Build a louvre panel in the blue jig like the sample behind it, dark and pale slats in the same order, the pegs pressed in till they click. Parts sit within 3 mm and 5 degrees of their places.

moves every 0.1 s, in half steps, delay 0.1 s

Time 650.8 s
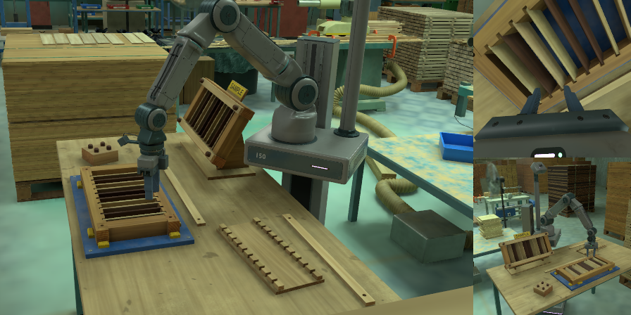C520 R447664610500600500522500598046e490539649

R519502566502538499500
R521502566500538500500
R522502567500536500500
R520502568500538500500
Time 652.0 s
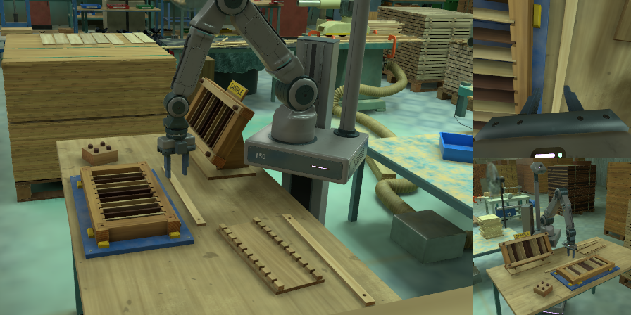C520 R459666653500600500587500550046e495528663

R511542532500518500500
R506540517500508500500
R502526504
hold
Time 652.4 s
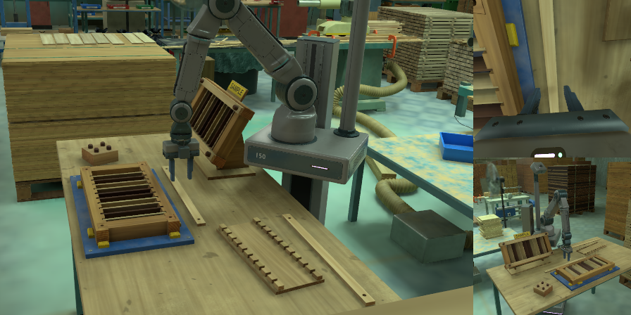C520 R462674660500600500593500536046e490532666

R500500500
hold
R500502500
R499514498
R501528497498502501500
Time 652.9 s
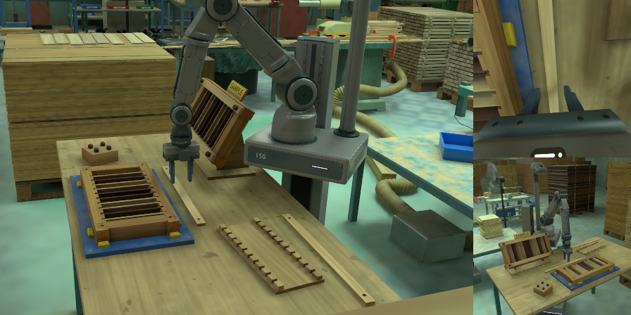C520 R462675661500600500593500536046e489533665

R501536497
R500538500
R499534498
R502528499
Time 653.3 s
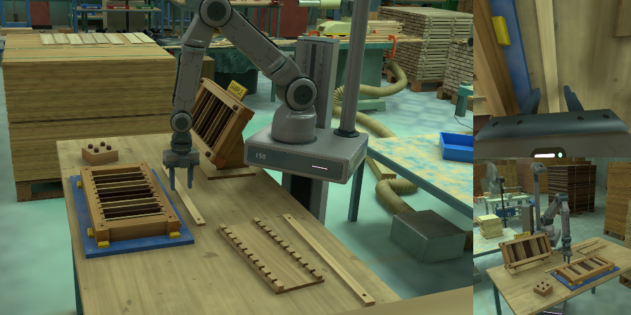C520 R462682660500600499594501535046e484538665

R502516499
hold
R500500500
hold
R501500502501500502460
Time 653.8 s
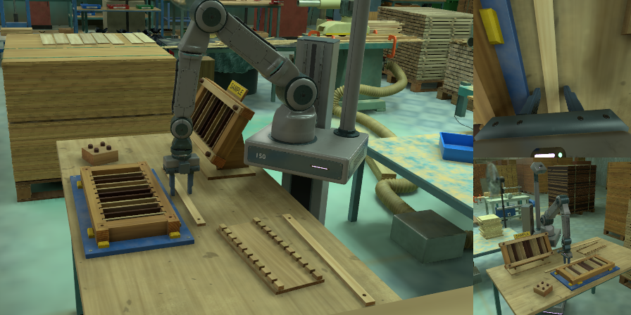C520 R462686660499600499594501535046e481542665

R500500500501500502460
R500498500500500500460
R500500500500500500490
R500496500500500500490
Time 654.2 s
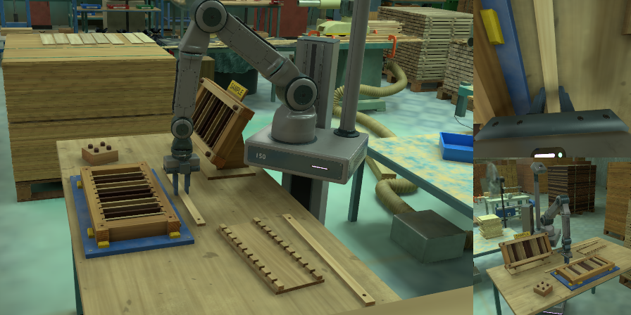C520 R462686660499600500594501535025e481541664

R500480500500500500490
R496460497
R489438487e539454503
R479428475
